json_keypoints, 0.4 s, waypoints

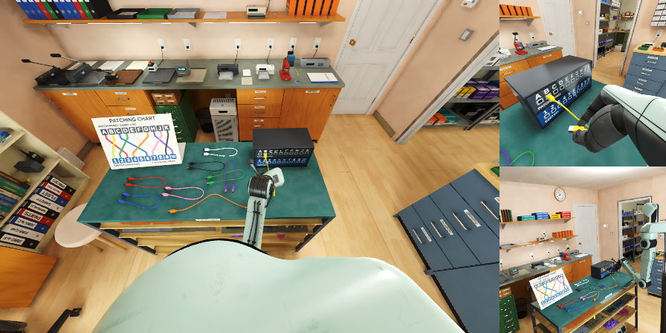R 459 -344 997, 57 0 -82, -13 -99 -9, 1, tips 22 41 149, 22 69 150, 8 54 76, -14 52 67. Base. Head -31 52. Camera 94 -39 1676, 53 -32 -79, -51 -86 0
{"arm": {"points": [390.6, -344.2, 1095.3, 460.7, -333.5, 997.9, 458.0, -354.3, 995.9], "thumb": [21.7, 41.3, 148.6], "index": [21.9, 69.1, 150.0], "middle": [8.3, 53.9, 76.1], "ring": [-14.2, 52.0, 67.1]}, "base": [0.0, 0.0, 0.000], "head": [-0.539, 0.907]}

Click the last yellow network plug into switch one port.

{"arm": {"points": [409.2, -326.9, 1091.8, 479.8, -339.5, 995.1, 471.6, -357.7, 993.5], "thumb": [23.6, 53.5, 145.3], "index": [23.6, 58.0, 146.5], "middle": [8.3, 53.9, 76.0], "ring": [-14.2, 52.0, 66.9]}, "base": [0.1, 0.0, 0.001]}
